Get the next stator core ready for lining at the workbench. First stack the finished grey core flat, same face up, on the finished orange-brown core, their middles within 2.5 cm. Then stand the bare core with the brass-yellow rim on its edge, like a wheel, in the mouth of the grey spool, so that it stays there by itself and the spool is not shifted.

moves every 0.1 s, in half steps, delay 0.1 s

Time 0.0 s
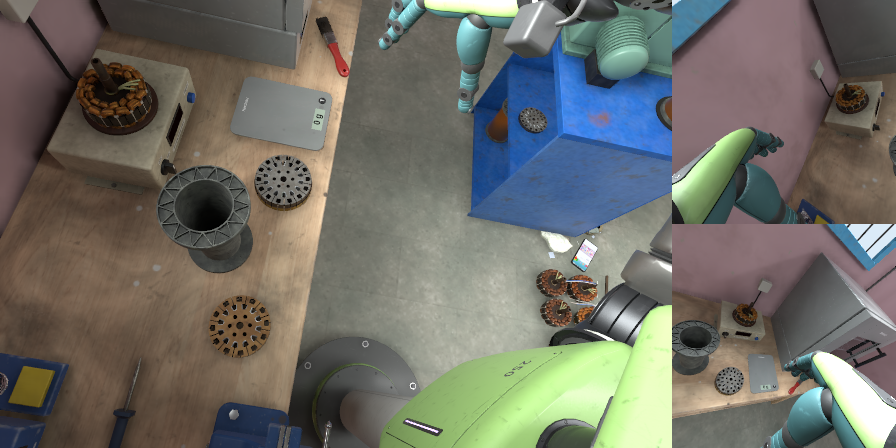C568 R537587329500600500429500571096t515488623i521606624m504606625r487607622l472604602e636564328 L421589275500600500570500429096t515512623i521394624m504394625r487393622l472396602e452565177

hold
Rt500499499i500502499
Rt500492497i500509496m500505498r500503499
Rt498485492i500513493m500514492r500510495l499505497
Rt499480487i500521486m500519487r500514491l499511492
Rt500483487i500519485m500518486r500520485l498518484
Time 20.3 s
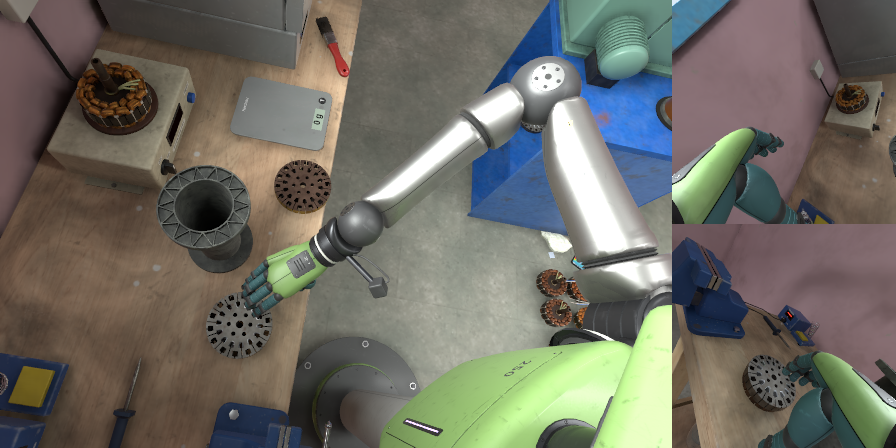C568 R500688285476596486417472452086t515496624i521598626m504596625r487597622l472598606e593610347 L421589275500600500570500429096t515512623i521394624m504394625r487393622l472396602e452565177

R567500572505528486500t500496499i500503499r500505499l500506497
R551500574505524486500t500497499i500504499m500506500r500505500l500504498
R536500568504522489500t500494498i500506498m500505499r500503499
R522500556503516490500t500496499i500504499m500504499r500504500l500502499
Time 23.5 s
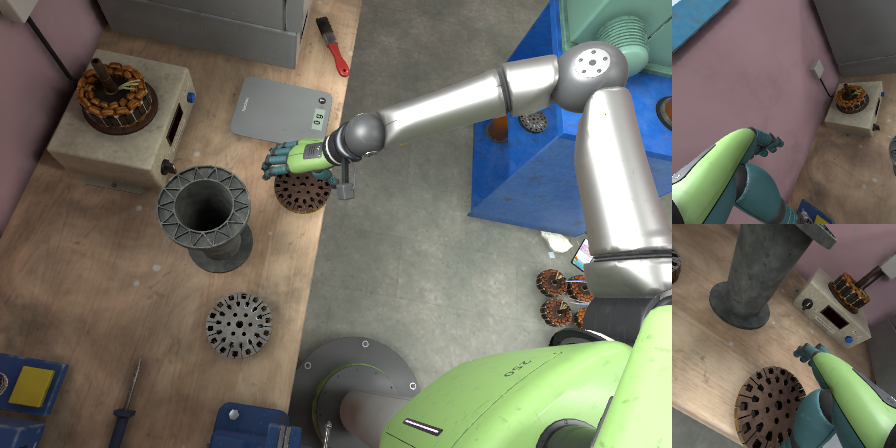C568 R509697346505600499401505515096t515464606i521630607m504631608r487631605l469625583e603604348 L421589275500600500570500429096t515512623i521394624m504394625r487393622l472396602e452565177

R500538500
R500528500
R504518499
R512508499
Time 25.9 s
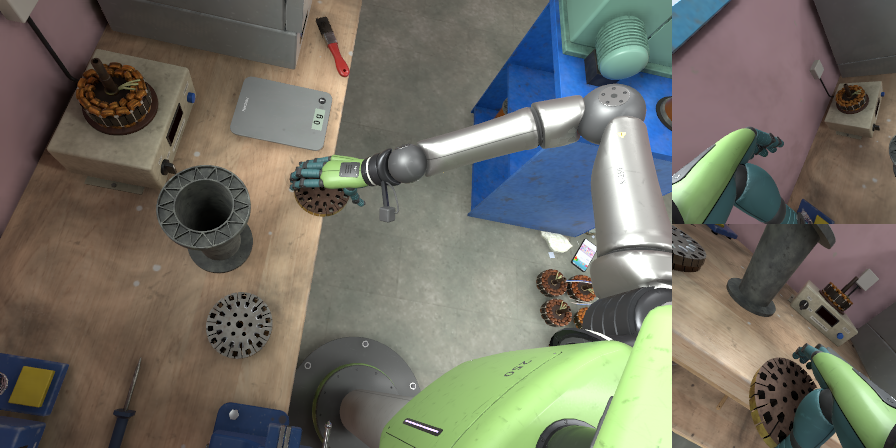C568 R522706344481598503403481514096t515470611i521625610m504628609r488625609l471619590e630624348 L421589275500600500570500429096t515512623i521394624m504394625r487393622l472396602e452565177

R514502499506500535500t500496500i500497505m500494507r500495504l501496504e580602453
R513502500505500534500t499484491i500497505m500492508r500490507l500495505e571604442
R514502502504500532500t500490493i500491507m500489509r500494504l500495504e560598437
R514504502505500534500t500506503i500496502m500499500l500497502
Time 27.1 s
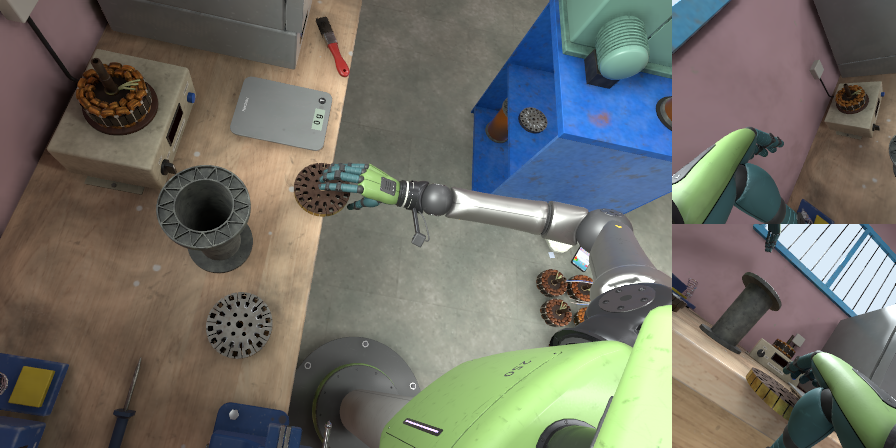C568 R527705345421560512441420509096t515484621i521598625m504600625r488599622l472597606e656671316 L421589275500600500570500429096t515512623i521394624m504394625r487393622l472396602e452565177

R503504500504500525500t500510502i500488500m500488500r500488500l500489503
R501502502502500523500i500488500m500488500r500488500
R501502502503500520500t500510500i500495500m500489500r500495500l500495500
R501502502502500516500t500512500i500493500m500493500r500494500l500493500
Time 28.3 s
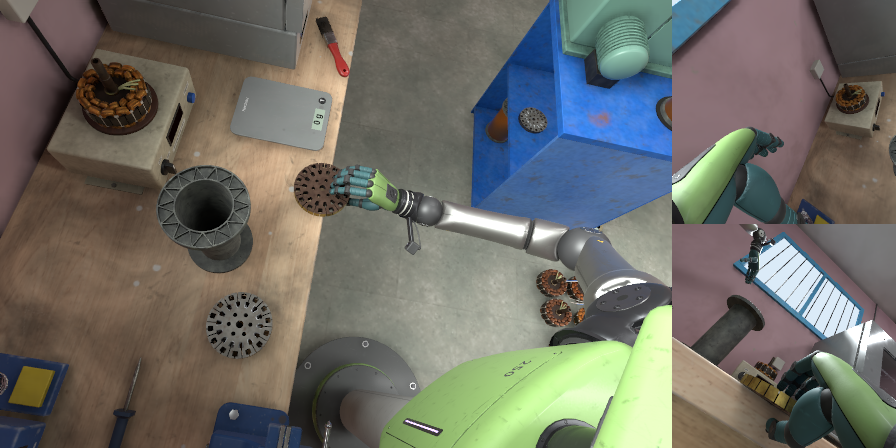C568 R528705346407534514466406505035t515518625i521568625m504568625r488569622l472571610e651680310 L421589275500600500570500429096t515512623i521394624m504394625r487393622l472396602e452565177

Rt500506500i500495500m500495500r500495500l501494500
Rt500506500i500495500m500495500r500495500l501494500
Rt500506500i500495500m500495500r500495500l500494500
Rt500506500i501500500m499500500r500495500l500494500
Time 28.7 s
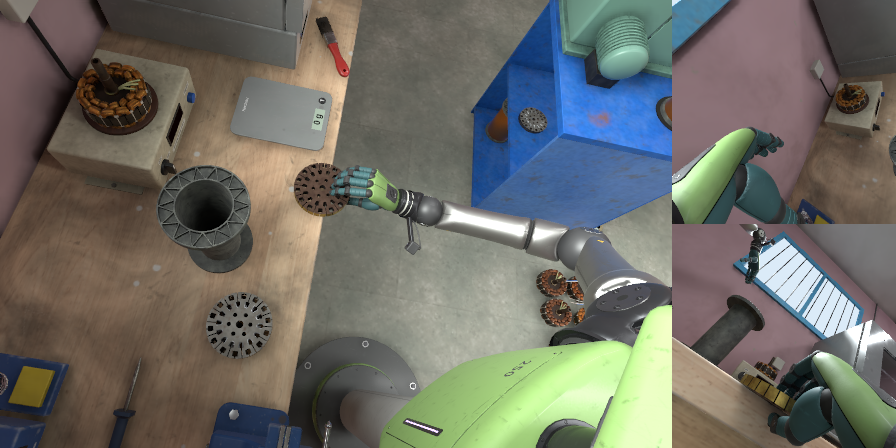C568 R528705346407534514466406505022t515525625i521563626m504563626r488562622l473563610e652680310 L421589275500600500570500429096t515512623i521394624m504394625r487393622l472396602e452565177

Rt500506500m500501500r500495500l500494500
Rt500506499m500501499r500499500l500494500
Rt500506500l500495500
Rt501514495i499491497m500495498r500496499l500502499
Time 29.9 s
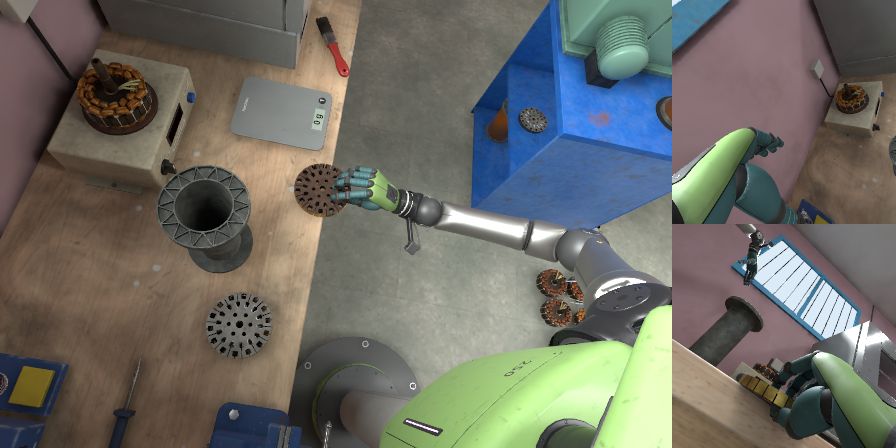C568 R528705346407532515468405505010t517534624i530559625m505560624r488559622l473557609e651680309 L421589275500600500570500429096t515512623i521394624m504394625r487393622l472396602e452565177

R499498498500498493500t504541477i489477489l500499500
R497492500499498488500
R496484501498500481500
R492478503496500475500
R492474503496500471500
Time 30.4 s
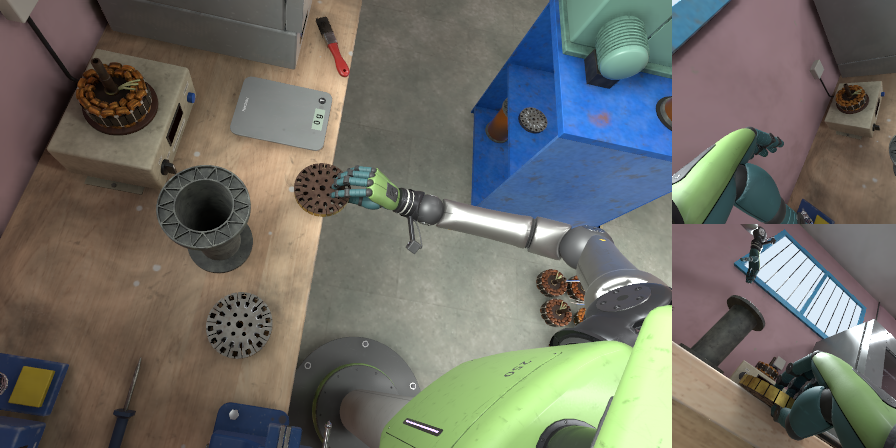C568 R527703346408537514463407505010t516535623i526560625m505560625r488559622l473556609e653678311 L421589275500600500570500429096t515512623i521394624m504394625r487393622l472396602e452565177

R492470503496500468500
R494470502495500466500t506540477r500493497l500501500
R493470500494502469500
R491470502494502469500
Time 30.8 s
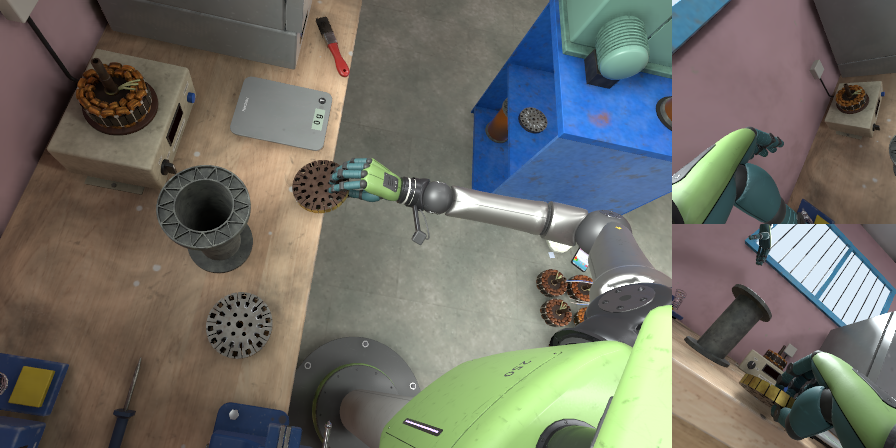C568 R526698346418556512444417508010t516535623i525560625m505560624r488558622l473556609e657670317 L421589275500600499570500429096t515512623i521394624m504394625r487393622l472396602e452565177

R491470502494500469500
R488470504496500468500i495475488l500499500
R487470502494500469500
R487470502494500469500
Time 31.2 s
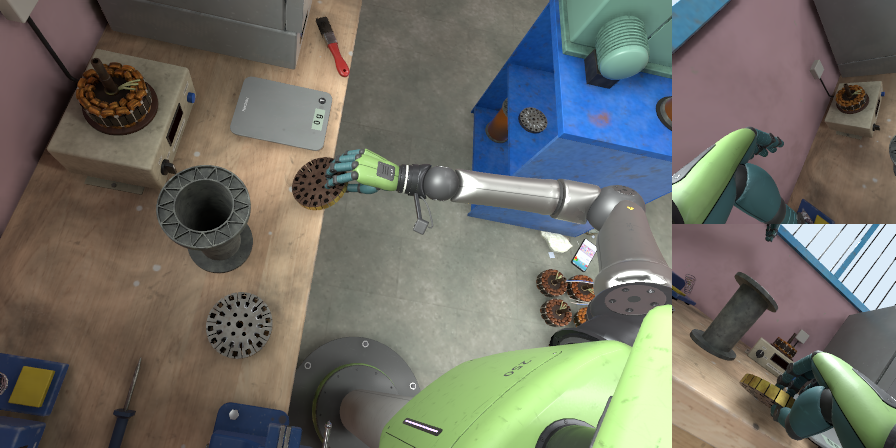C568 R524693346432572510428431510010t517535623i524560625m504560624r487558621l473556609e656659326 L421589275500600499570500429096t515512623i521394624m504394625r487393622l472396602e452565177

R488472504496500471500t505539478i500477490r501495498
R487468502496500471500
R484466502496500468500
R481464502495500466500t502540477i492475487m500491496r501496499l500501500
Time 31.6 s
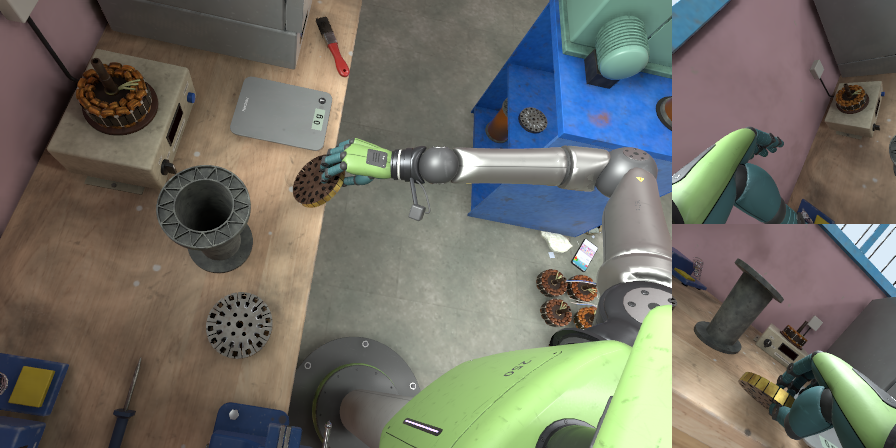C568 R522688347448585508416448513009t519535624i528559625m505558624r488557621l473556609e650643337 L421589275500600499570500429096t515512623i521394624m504394625r487393622l472396602e452565177

R477458502494500465500
R474442502494500465500
R470426497496500468500i498476489
R468406491498500477500t504538478i500478490r500496498l500499500
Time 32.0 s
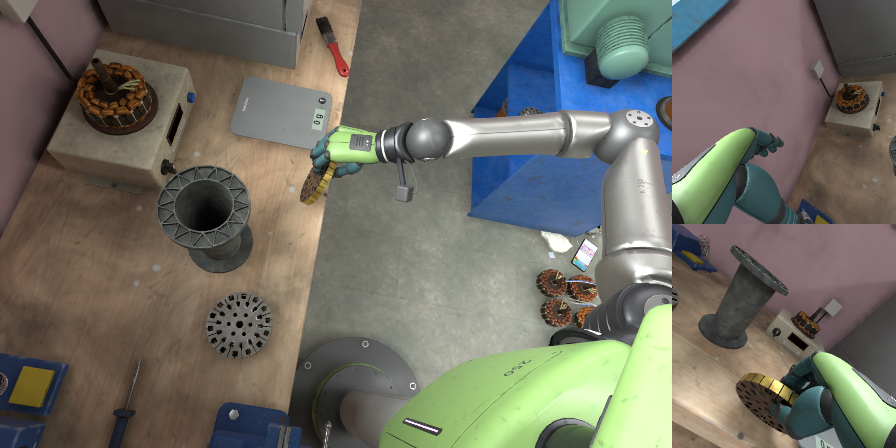C568 R518681347472596504405472514006t517537623i520559624m504557624r488556621l473556609e639629345 L421589275500600499570500429096t515512623i521394624m504394625r487393622l472396602e453565177

R468384484499500488500
R471380482501500494500t502535479i501476489m501491495
R471382482500500497500
R468386481
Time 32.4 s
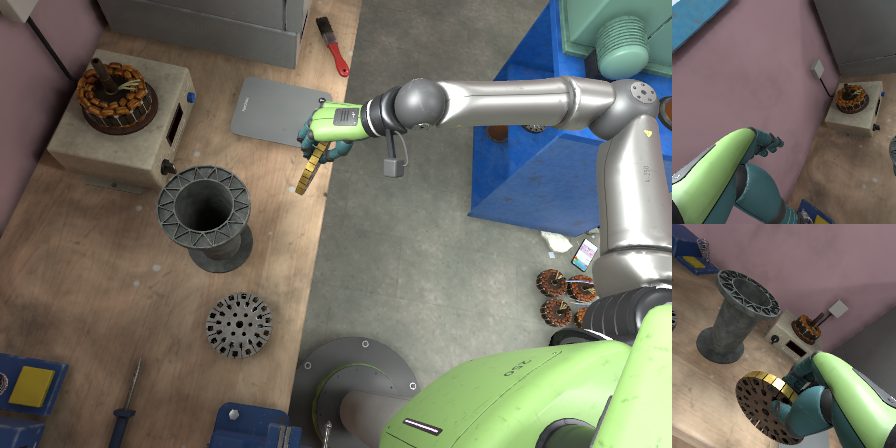C568 R512660344484599503402484515006t519538623i519560625m504558624r488555620l473556609e629617348 L421589275500600499570500429096t515512623i521394624m504394625r487393622l472396602e452565177

R466386478500500500500t500535480i503477490m500491496r500499500l500501500
R460396473499500498500e449444498
R449406466t498534481e438442497
R436424455500500497500i503476489m501490495r500498500e422450493
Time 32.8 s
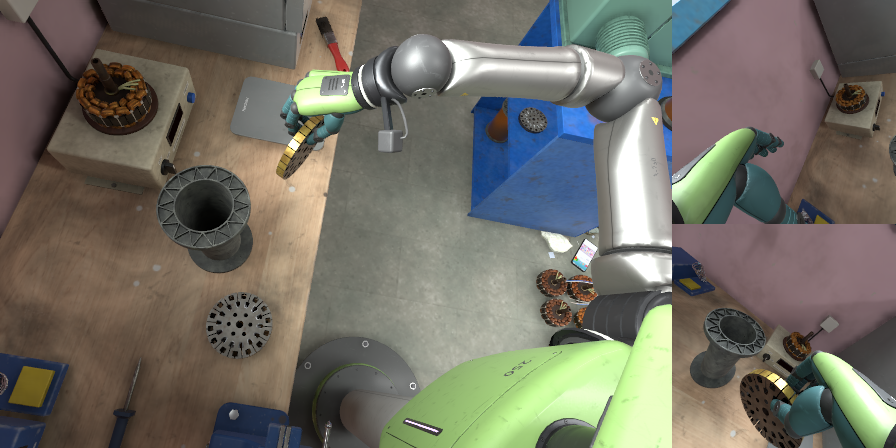C568 R505638339486599502402486515005t520539622i517560625m504558624r488553619l473556609e619606349 L421589275500600499570500429096t515512623i521394624m504394625r487393622l472396602e452565177

R426444448e414458489
R421464444t497533481i502475489l500499500e411466484
R418482444500500500500m501491496r501493497e410476480
R418494444499500498500e409482476
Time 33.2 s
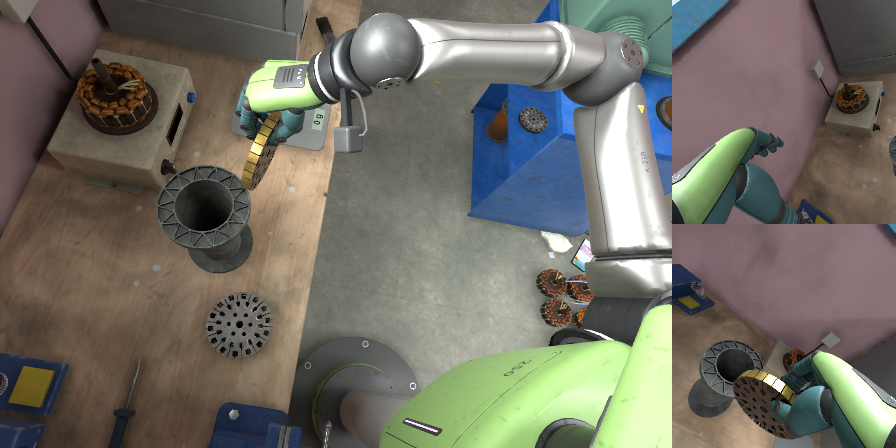C568 R490626329488599502402488514005t520538623i522560625m504558624r488556622l473556609e601597346 L421589275500600499570500429096t515512623i521394624m504394625r487393622l472396602e453565177

R423498448t496534481e415486474
R435498454502502499500e430490473
R450496463e445492476
R464496475e462494483
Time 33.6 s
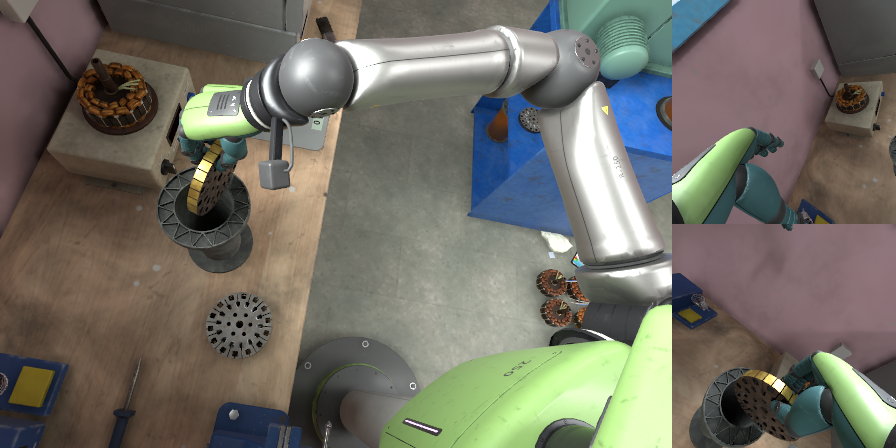C568 R473627317490599502402490515005t519538623i521560625m505558624r488554621l473556609e583594341 L421589275500600499570500429096t515512623i521394624m504394625r487393622l472396602e453565177

R478494484t495535480m500492496r501493496l500501500e479496488
R491494492e491498494
Re499498498
Rt494534481l500499500
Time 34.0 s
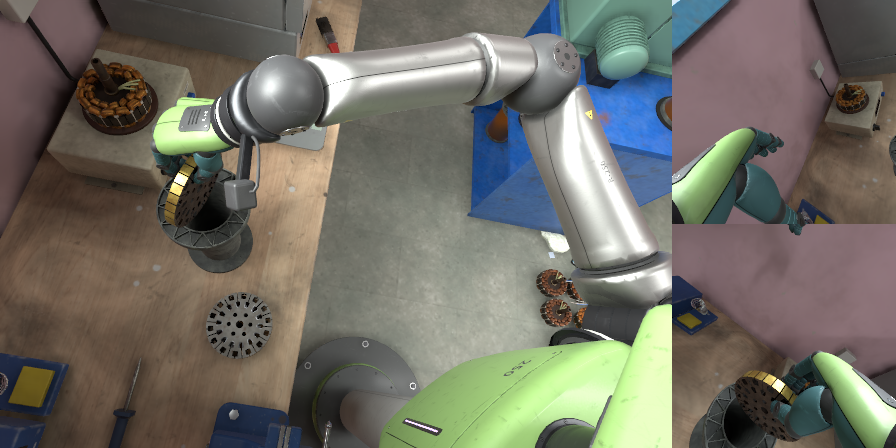C568 R467627313490599502402490515005t519538623i521560625m504557624r488554621l473556609e576594338 L421589275500600499570500429096t515512623i521394624m504394625r487393622l472396602e452565177

hold
hold
R498496501499500498500
R497498502496498495500t494534480i499477489l499501500
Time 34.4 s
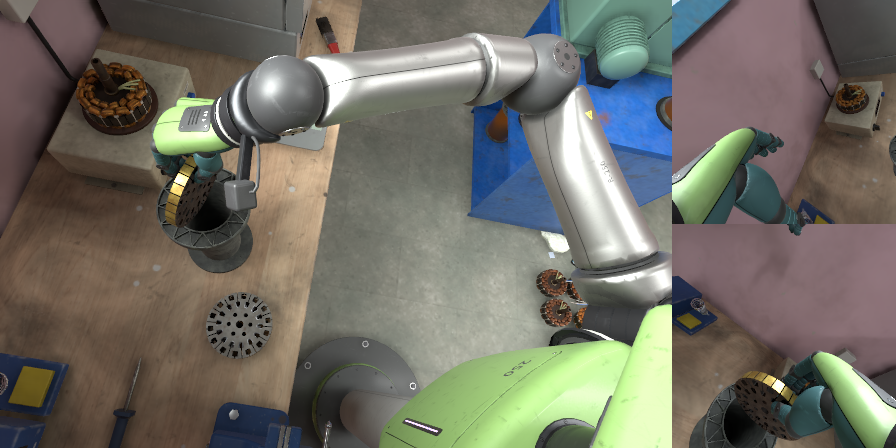C568 R468627313490599502402490515006t518538623i521559625m504557624r488555621l473555609e577594338 L421589275500600499570500429096t515512623i521394624m504394625r487393622l472396602e452565177

R494504505494500489500
R492508503495500486500
R494516502497500490500
R498520501498500494500t499536481i497480491r501489494
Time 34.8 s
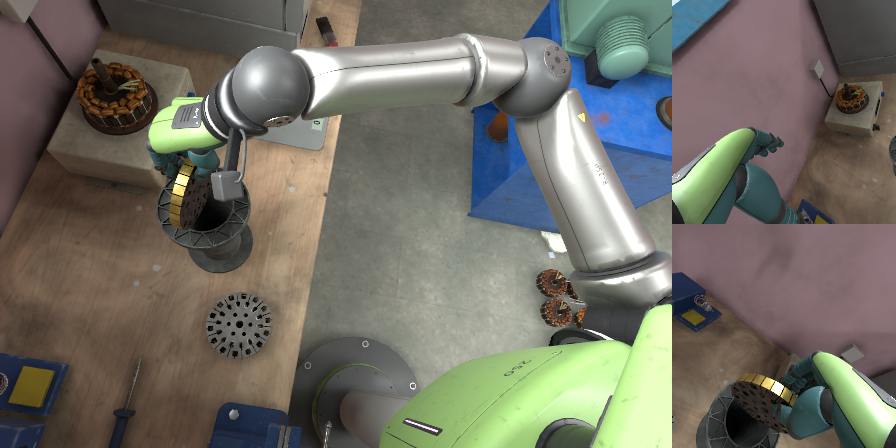C568 R466629314497600499401497515006t513536623i522558625m505558624r488557621l472556609e573595337 L421589275500600499570500429096t515512623i521394624m504394625r487393622l472396602e452565177

R501520502
R500514500
R500508500t504538480i495486493m500493497r500488494
R502508499t506540479i494488494
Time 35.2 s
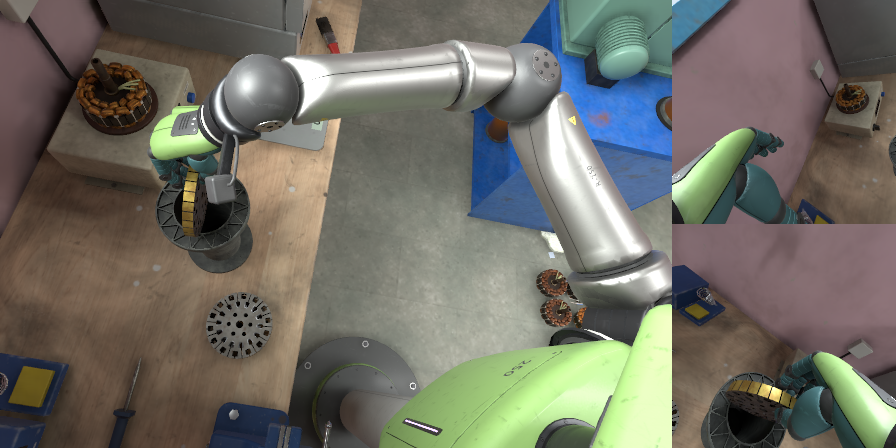C568 R466634314500600498401500515006t509534624i526552623m505557624r489559621l472556609e572597337 L421589275500600499570500429096t515512623i521394624m504394625r487393622l472396602e452565177

R500508497
Rt510539479
hold
hold
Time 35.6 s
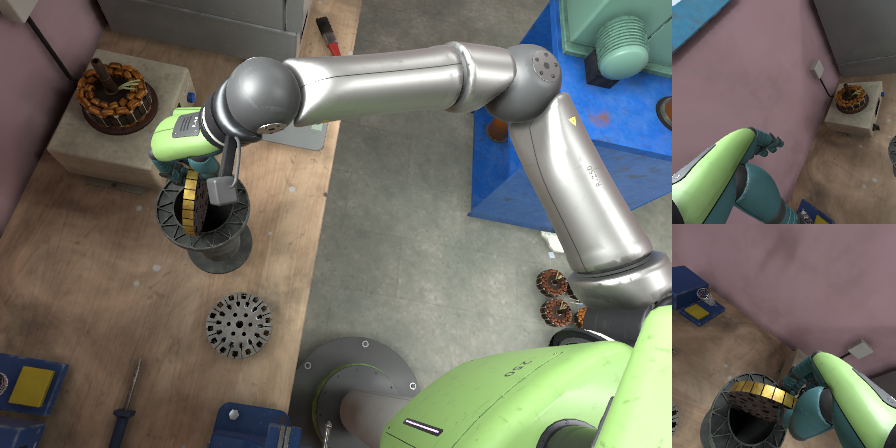C568 R466635314499600498401499515006t507534623i520553623m505558624r487559621l472556609e572597337 L421589275500600500570500429096t515512623i521394624m504394625r487393622l472396602e452565177

R500494500500500500500t513539479i500488494r502487493
hold
hold
Rt510538480i498484493r501490495
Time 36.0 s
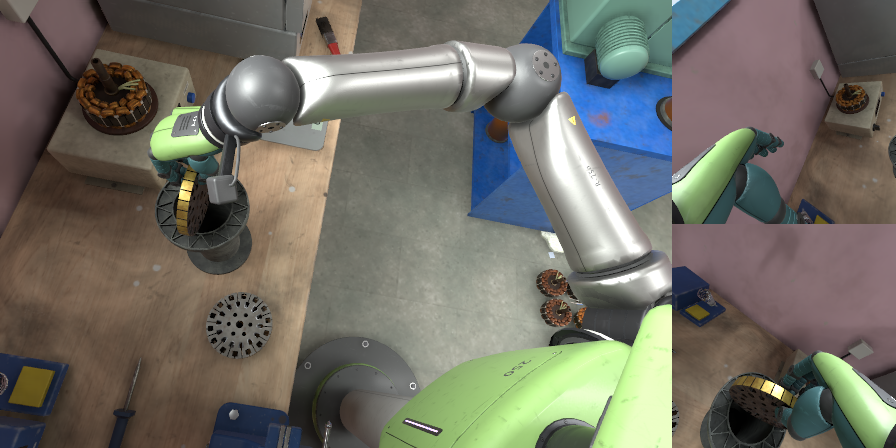C568 R466634314499600497401499515007t510535623i522556624m505558625r488558620l472556609e572597337 L421589275500600500570500429096t515512623i521394624m504394625r487393622l472396602e452565177

hold
R500494500
Rt510538480i497482492r501492496
hold
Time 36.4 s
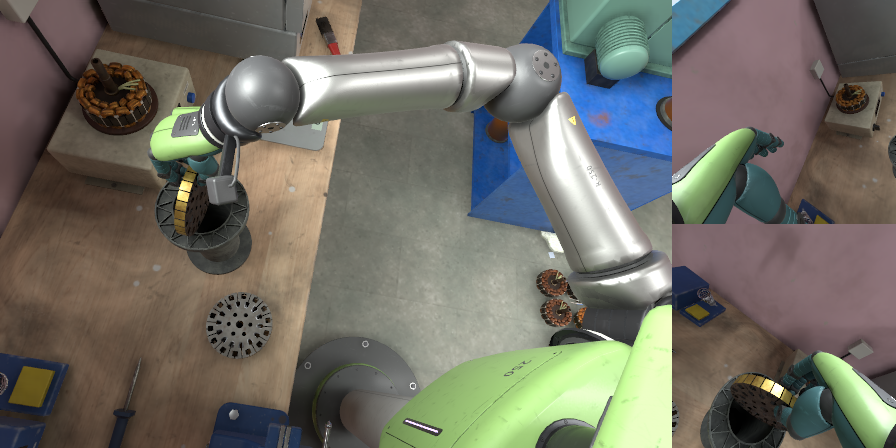C568 R466634314499600498401500515007t512536623i522557624m505558625r488556619l472556609e572597337 L421589275500600500570500429096t515512623i521394624m504394625r487393622l472396602e452565177

hold
Rt506536480m500490495r501496498
Rt501534481r500497499
hold
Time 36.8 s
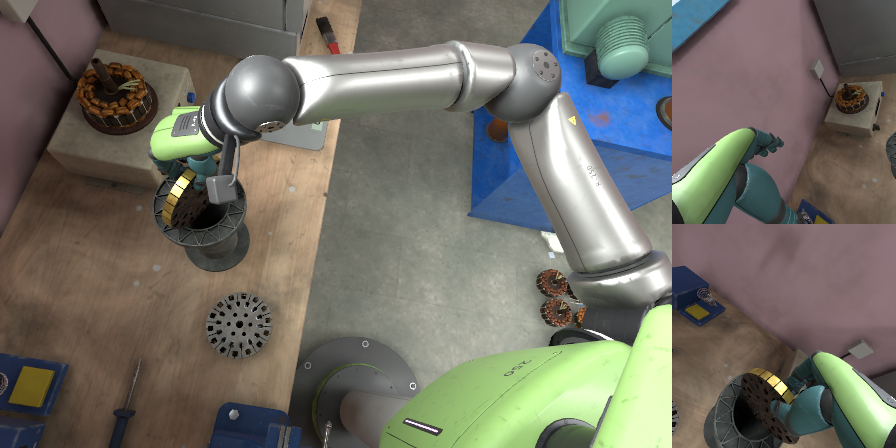C568 R466634314499600497401500515005t519539623i516559625m504558625r488552616l472556609e572597337 L421589275500600500570500429096t515512623i521394624m504394625r487393622l472396602e452565177

Rt499533481i504478490r500498499
hold
hold
Rt497533481i500477489
hold
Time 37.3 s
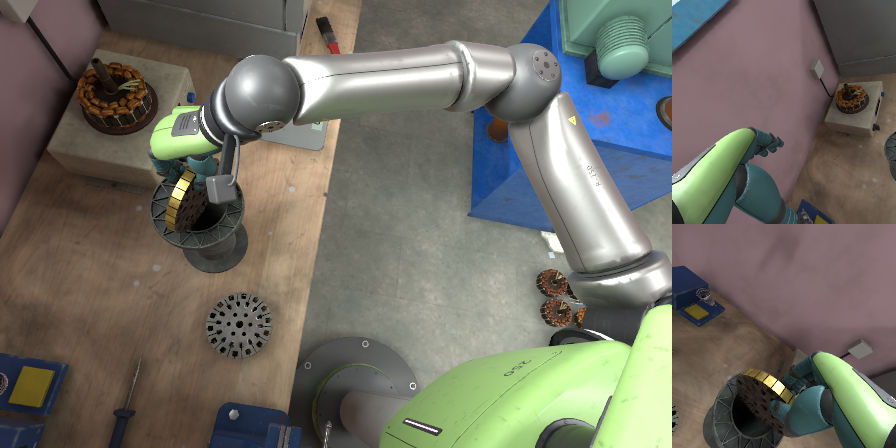C568 R466634314499600498401499515006t520538623i521560625m504558624r488553617l472556609e572597337 L421589275500600499570500429096t515512623i521394624m504394625r487393622l472396602e452565177

R502502499t497518493i499488496m500495498r500498499
Rt500501500i500501500m500500501r500499500
Rt500499500m500501500r500501500l500501500
R500500500i500502500m500502500r500502500l500502500
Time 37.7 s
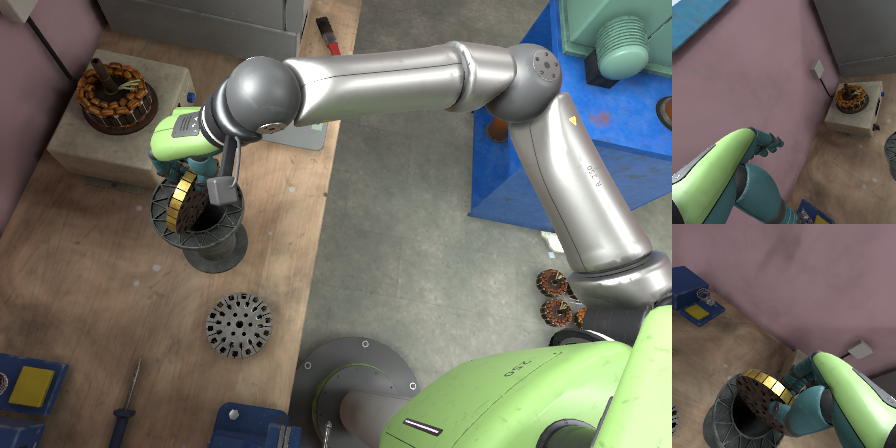C568 R466634314499600498401499515008t521536624i520561625m504559625r488553617l472556609e572597337 L421589275500600500570500429096t515512623i521394624m504394625r487393622l472396602e452565177

Rt500499499i500502500m500502499r500503500l500503500
Rt500498500i500502500m500503500r500503500l500504500
Rt497490500i500508500m500509500r500511503l500511500
Rt496485501i501514500m500513501r500517504l499512501
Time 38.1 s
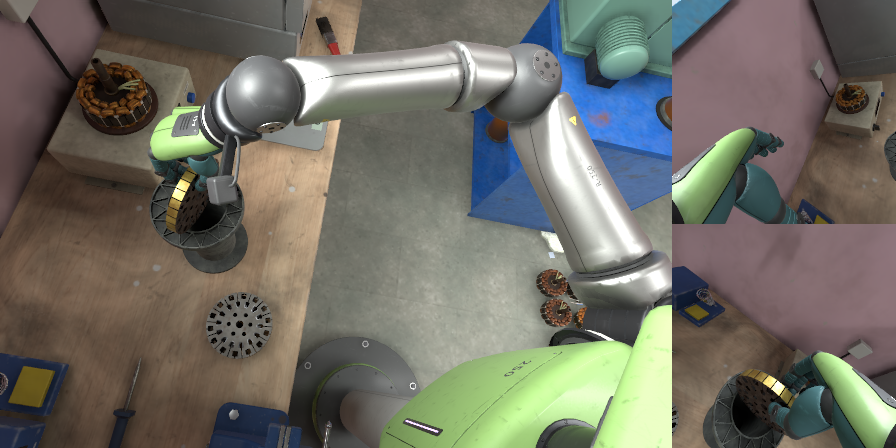C568 R466634314499600498401499515013t521534623i521564626m504562625r488556617l472560609e572597337 L421589275500600500570500429096t515512623i521394624m504394625r487393622l472396602e452565177

Rt496487501i501515499m500510501l500512501
Rt497493500i501511498m500505500l501509500
Ri500501500r500503501
Ri500495501
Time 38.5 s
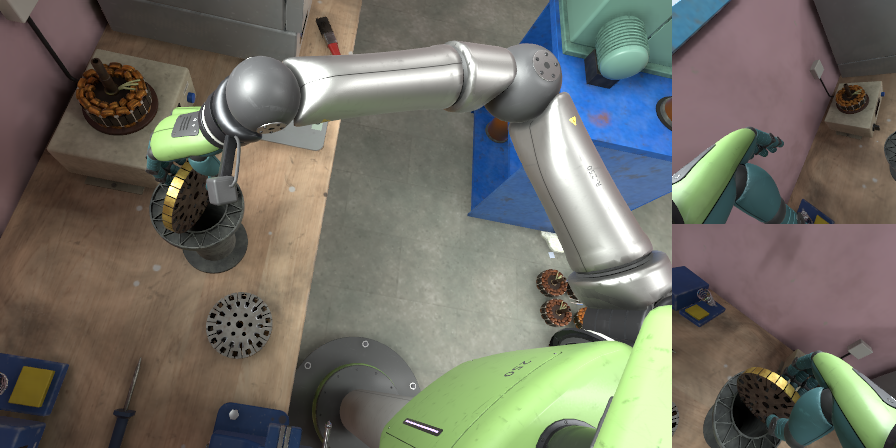C568 R466634314499600498401499515040t516521624i522580624m504573625r488572621l472574609e572597337 L421589275500600500570500429096t515512623i521394624m504394625r487393622l472396602e452565177

Rt499499500r500501500
hold
hold
R500496500t500498500i500502499m500503500r500503500l500502500
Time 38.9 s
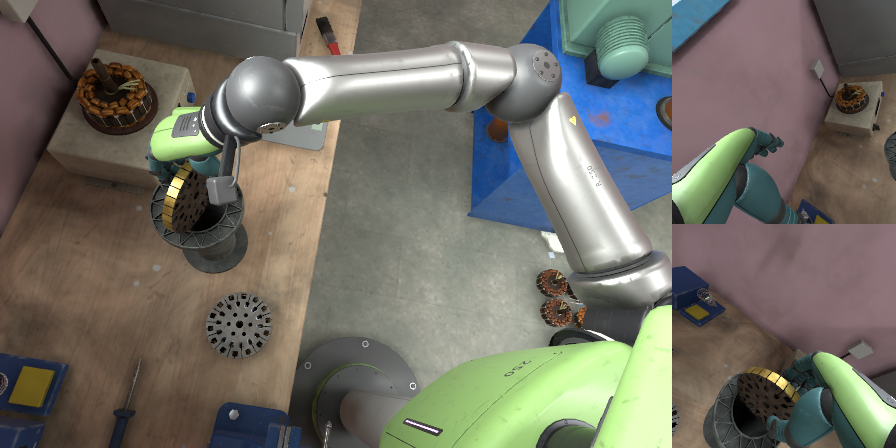C568 R466634314499600498401499515038t515520624i521574626m504573625r488573621l473576609e572597337 L421589275500600500570500429096t515512623i521394624m504394625r487393622l472396602e452565177

R500490500t500497500m500504500r500504500l500503500
R503470500t500493500i500507500m500508500r500508500l500507500
R507450500t500497500i500503500m500503500r500503500l500503500
R528442497t500493500i500507500m500506500r500506500l500506500
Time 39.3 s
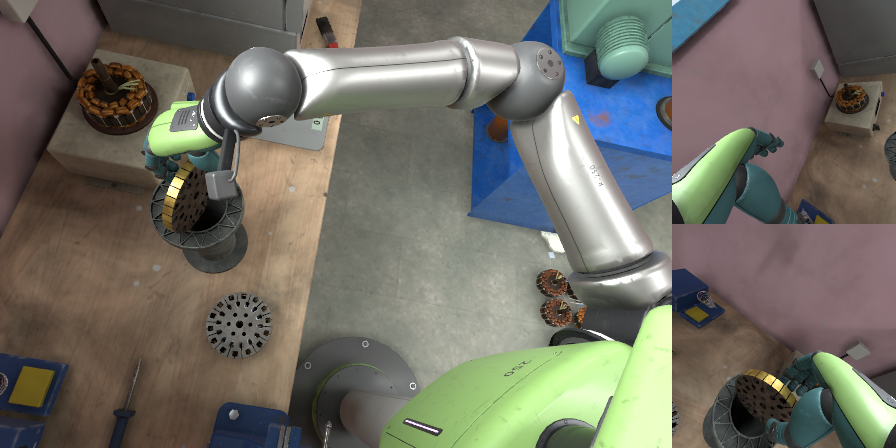C568 R467630314499600498401499515048t515516624i521578625m504579625r488579621l473581609e572596337 L421589275500600500570500429096t515512623i521394624m504394625r487393622l472396602e452565177

R551446492t500498500i500502500m500501500r500502500l500502500
R567456490499500498500t500493500i500507500m500507500r500507500l500507500
R573464488t500498500i499501500m500502500r500502500l500501500
R564474489t500493500i499506500m500507500r500506500l501503500
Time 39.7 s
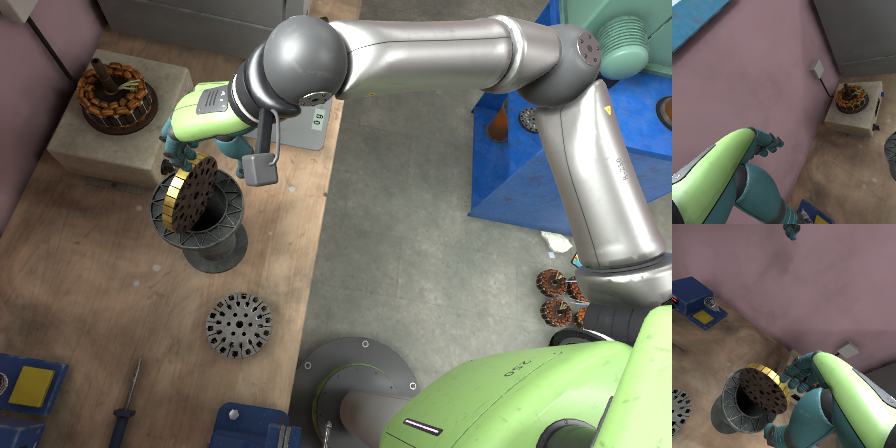C568 R478619312499600498401500515058t515511624i521584625m504583625r488584621l472587609e580590338 L421589275500600500570500429096t515512623i521394624m504394625r487393622l472396602e452565177

R551480492t500498500i500501500m500501500r500501500l500501500
R534488495t500493500i500507500m500506500r500506500l500504499
R520492497t500493500i500507500m500507500r500507500l500506498
Rl500506498
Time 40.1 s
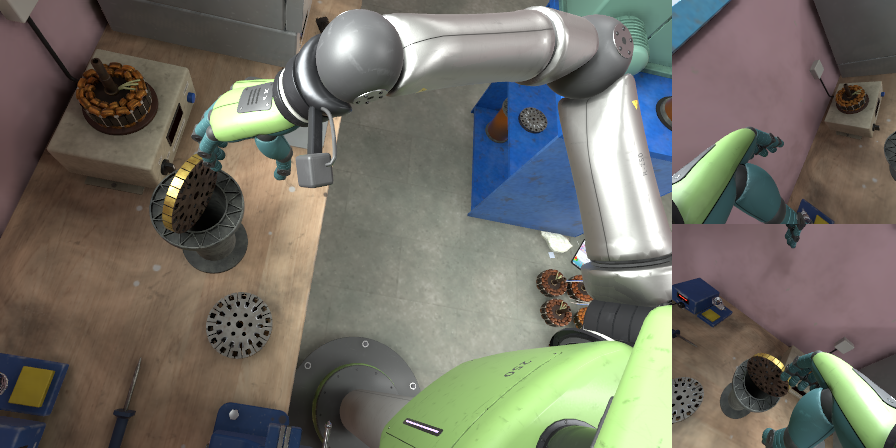C568 R488615311499600497401500515068t515505624i521588625m504588625r488589621l472589609e589588341 L421589275500600500570500429096t515512623i521394624m504394625r487393622l472396602e452565177

hold
hold
hold
R504506505497502500500t500499500i500501500r500501500l500501500
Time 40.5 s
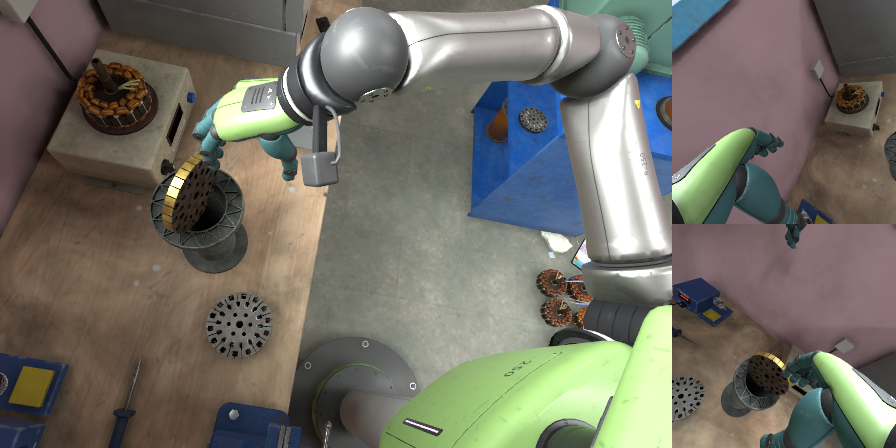C568 R488615311500600497401500515078t515501624i521593625m504593625r488594621l472595607e590588341 L421589275500600500570500429096t515512623i521394624m504394625r487393622l472396602e452565177

R507514510494504502500t500498500i500502500m500502500r500502500l500502499
R513524518490508503500t500498500i500503500r500502500l500502499
R518530524484512502500i500502500
R523540530478514504500t500497500i500503500m500503500r500504500l499504498
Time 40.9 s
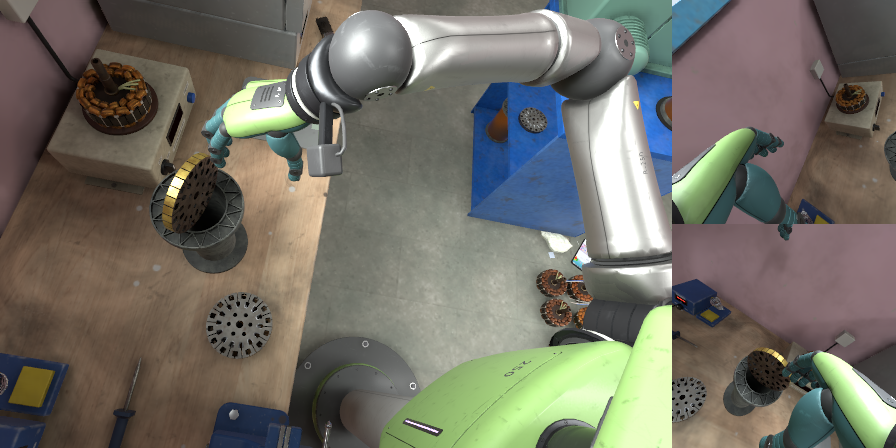C568 R490619313498600491402500519082t515499624i521595625m504595625r488595621l473595607e592590343 L421589275500600500570500429096t515512623i521394624m504394625r487393622l472396602e452565177

R528548537475518506500t500498500i500501500m500502500r500502500
R530554540474520509500t500495500i500505500m500505500r500505500l499506497
R533556540473520510500t500498500i500501500m500502500r500501500l500504498
R533558540473520510500t500494500i500505500m500506500r500506500l500507497
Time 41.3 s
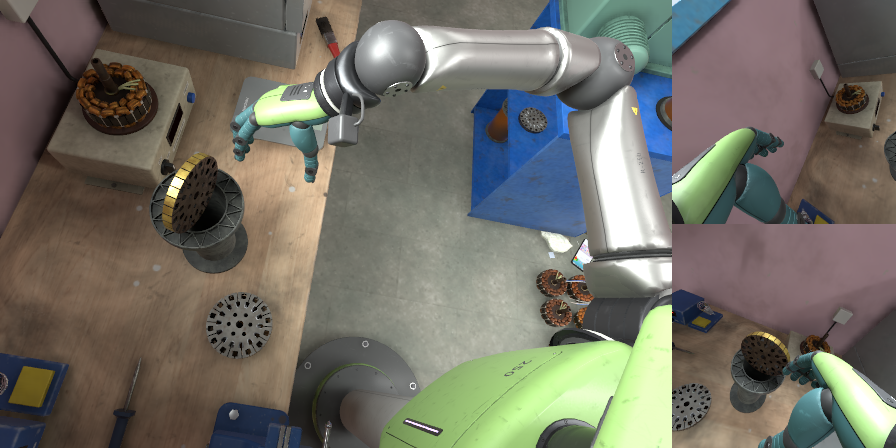C568 R496629320491596474405499532090t515495624i521599625m504599625r487599621l472596606e603601347 L421589275500600500570500429096t515512623i521394624m504394625r487393622l472396602e452565177

R534558542473520510500t500498500i500501500m500502500r500502500l500504498e568552507
R533558540474520512500t500494499i500506499m500507500r500507500l499506497e568550504
R529558538474520512500t500499500i500502500m501502500r500502500e564552499
R521562534474518515500t500495498i500507498m501507499r500506499l499508495e555554496
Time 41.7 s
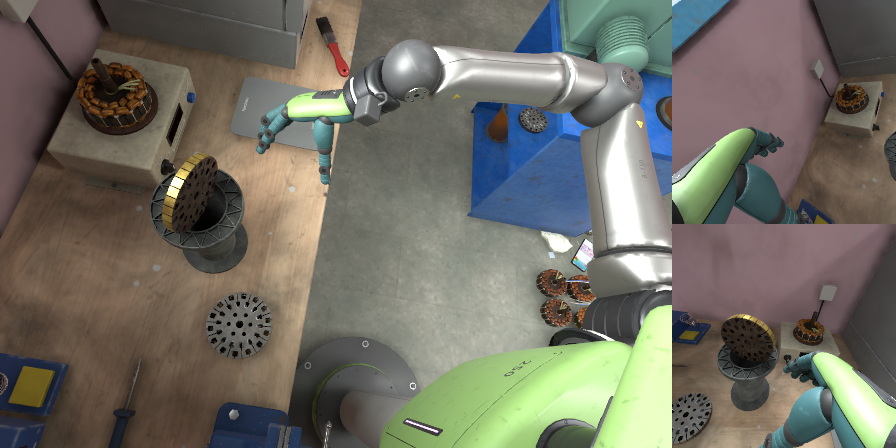C568 R503641329477588458411500546096t515490623i521604625m503604625r487605622l472601604e618613349 L421589275500600500570500429096t515512623i521394624m504394625r487393622l472396602e452565177

R512564529474518515500t500499500i500501500m500501500r500501500l500502499
R500568523475518516500t500494497i500506497m500506498r500506498l500506496
R488572517475516516500t500497498i500503498m500502498r500503499l500504497
R474574509476514518500t500494496i500506496m500506496r500506497l500506496
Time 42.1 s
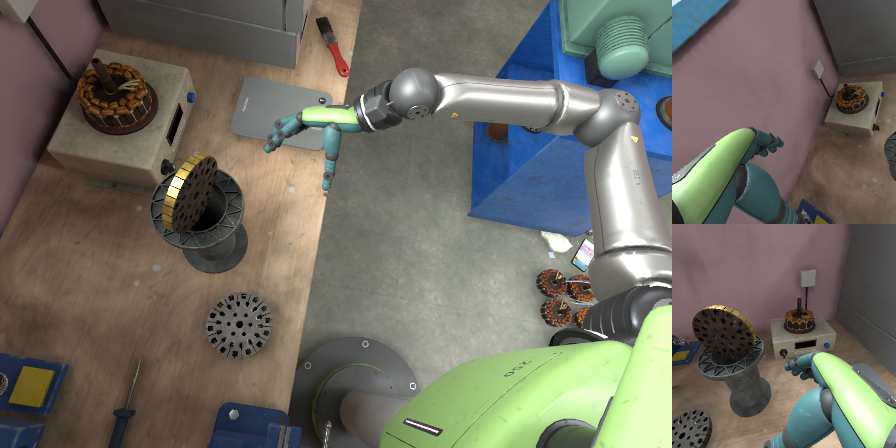C568 R503655334461575446418500558096t515486622i521607623m504609624r487609621l472605602e627624348 L421589275500600500570500429096t515512623i521394624m504394625r487393622l472396602e452565177

R465576504474512519500t500497499i500503499m500502499r500502499l499504497
R461578502476512521500t500495497i500505497m500505497r500505497l499506496
R461576502477512520500t500496498i500504498m500504498r500504497
R458578497477512520500t500495497i500504497m500505497r500505497l500506495
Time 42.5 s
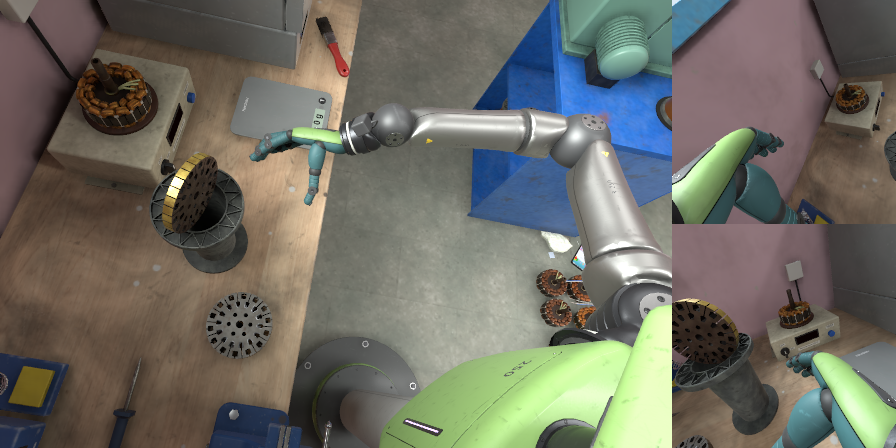C568 R495670335447557437424500565096t515481619i521613620m504613621r487614618l472609599e626638346 L421589275500600500570500429096t515512623i521394624m504394625r487393622l472396602e452565177

R455576494478512521500t500498499m500502499r500502498l500503497
R450570483482512519500t500497498i500503498m500502498r500502498l500503497
R447558472488510514500e453550480
R444540459493504508500i500501499e447526490
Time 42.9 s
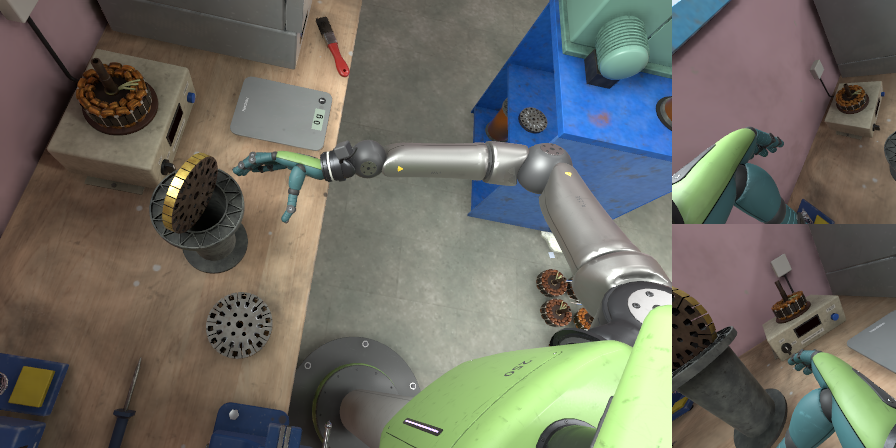C568 R485685332435539435429500571096t515477617i521617618m504617619r487618615l473611597e619655341 L421589275500600499570500429096t515512623i521394624m504394625r487393622l472396602e452565177

R446526455t501500500m500501500e451530484
R454518459t500500501i500499500
R463516468500502500500m500500501r500500501
R476510478
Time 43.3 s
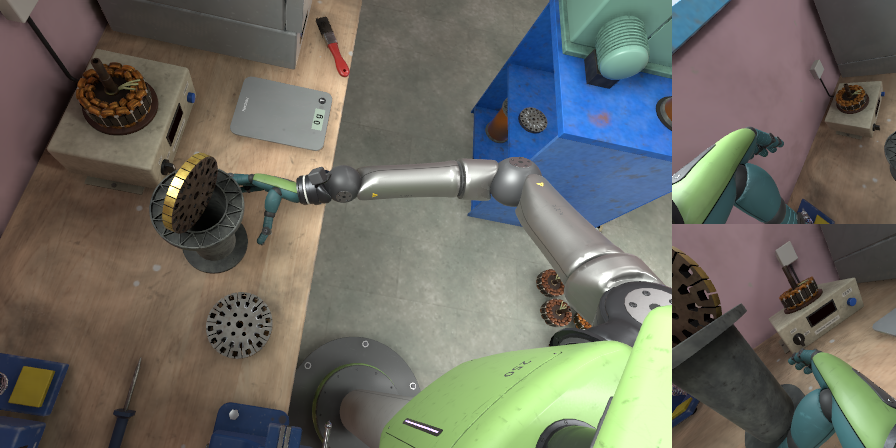C568 R474690323434536435430500571096t515476617i521617617m504618618r487618614l473612597e608662337 L421589275500600499570500429096t515512623i521394624m504394625r487393622l472396602e453565177

R485506486
R494502495
hold
R500500500
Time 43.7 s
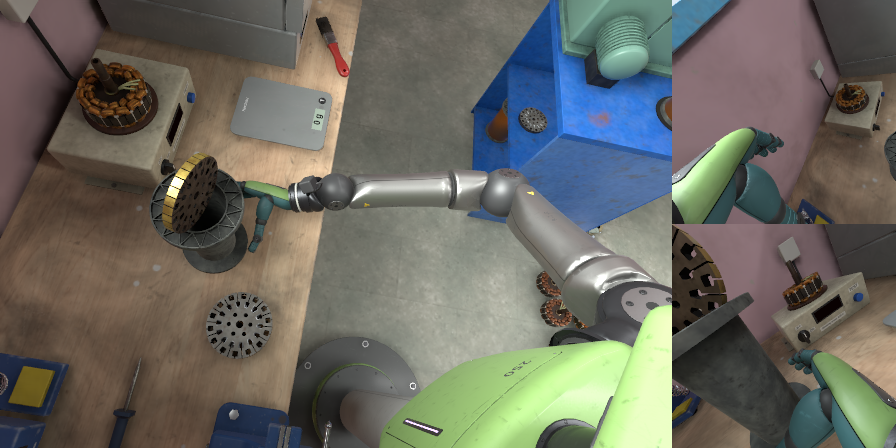C568 R471692320433536435430500572096t515476617i521616617m504618619r487618615l473612597e605667333 L421589275500600500570500429096t515512623i521394624m504394625r487393622l472396602e452565177

hold
R499500498t500502500i500499501m500497501r500497501l499501500
R494500495t500504501i500501500m500498500
R489500488t500510504i500497501m500497501r500495503l499497502
R482500483t500504503i500497503m500496503l500497502
R480500480i500496503r500496503l500495503
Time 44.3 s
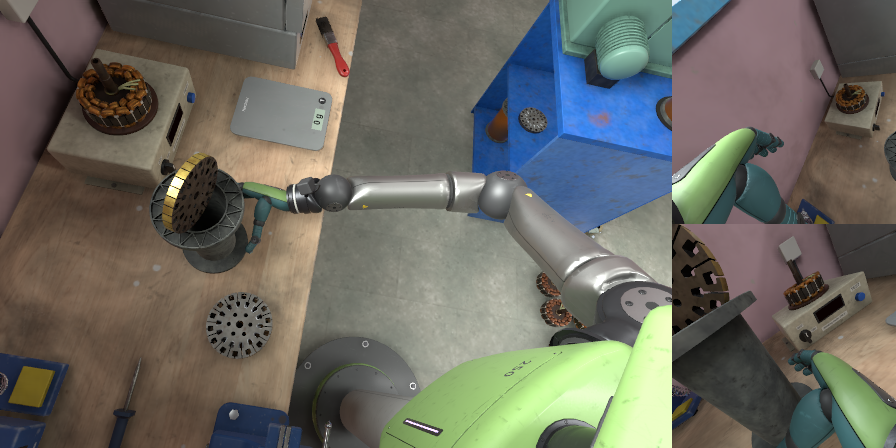C568 R470691319433536435430500572096t515480618i521616618m504615619r487615617l472612597e604669332 L421589275500600500570500429096t515512623i521394624m504394625r487393622l472396602e452565177

R478500481i500497503m500496503r500495503l500497503
R480502480t500504502i500493504m500495503r500495503l500496503
R484500485t500505501i500496501m500499500
R488500491t500514504i500492503m500497501
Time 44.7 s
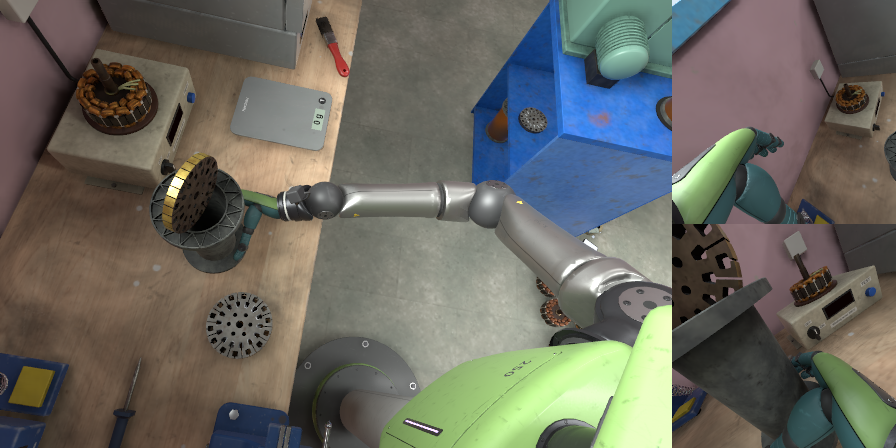C568 R465692315433536435430500572096t515483621i521612622m504611623r487610620l471607600e600672329 L421589275500600500570500429096t515512623i521394624m504394625r487393622l472396602e452565177

Rt500503501i500495502m500499500r500498500l500498501
R498500494t500509502i500494502m500496501r500495500l500496502
Rt500511502i500494502m500496501r500495500
Rt501519503i500490503m500494501
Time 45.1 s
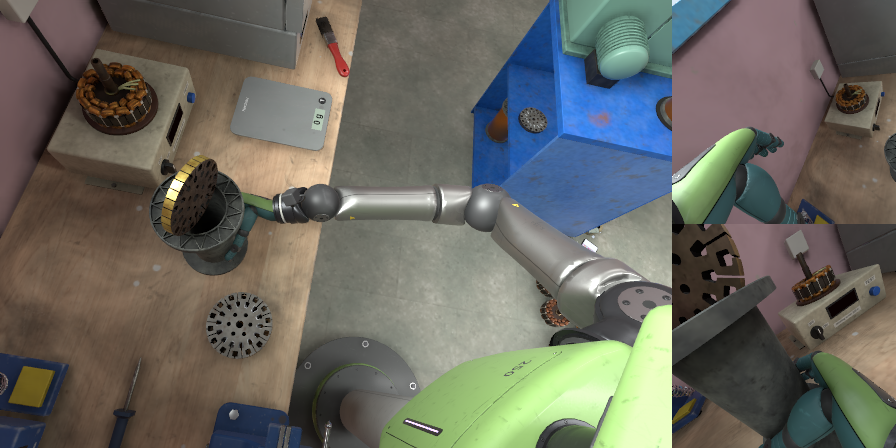C568 R464691314433536435431500572096t515492624i521605625m504608624r487606621l472603602e598673328 L421589275500600499570500429096t515512623i521394624m504394625r487393622l472396602e452565177

Rt500495499i500499500m500497501l500500501
Rt500498500i500501500r500497500l500501500
Rm500499501r500496500l501497502
Rt500511502i500498501m500496501r500495500l501496502
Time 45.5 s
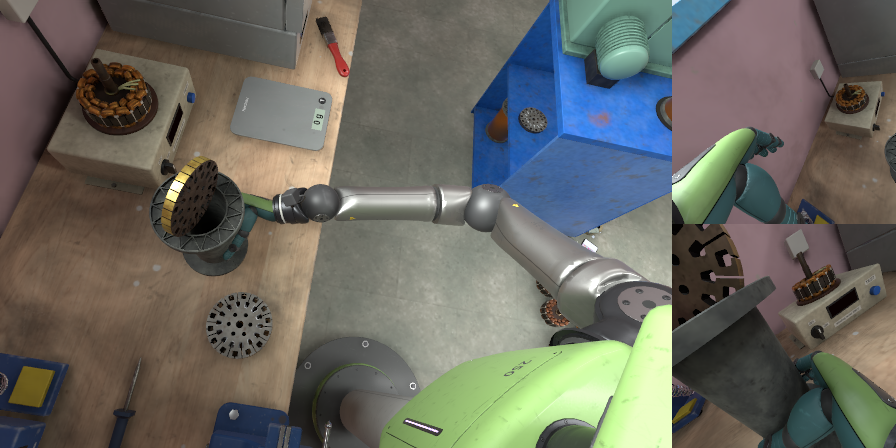C568 R464691313433536435430500572094t515494624i521602625m504603625r487602621l472602603e598673328 L421589275500600499570500429096t515512623i521394624m504394625r487393622l472396602e452565177

Rt501520502i500491503m500494501r500497500
Rt501528501i500485503m500492500
hold
Ri500485503m500496500
